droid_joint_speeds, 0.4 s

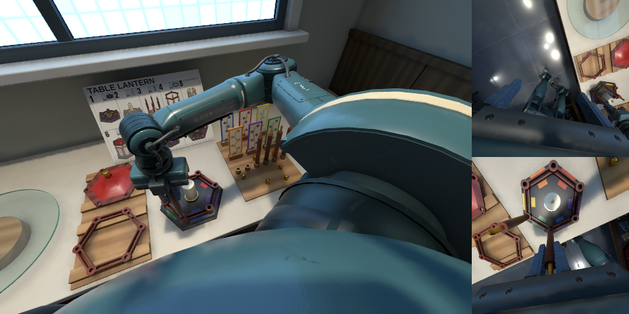R joints 79 44 -90 121 -102 87 119, 369 -143 947, 1 -1 -100, -67 -75 0, 16. L joints 141 63 -110 120 -57 102 -95, 329 262 1200, -1 0 -100, 48 -88 0, 110. Torso joints 445. Base. Head -49 48. Camera 81 -60 1371, 44 -51 -74, -76 -66 0

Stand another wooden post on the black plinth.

[-0.05, 0.00, -0.03, -0.02, -0.06, -0.04, -0.01, 1.00, 0.00, 0.00, 0.00, 0.00, 0.00, 0.00, 0.00, 0.00, 0.000, 0.000, 0.000, 0.000, 0.00, 0.00]
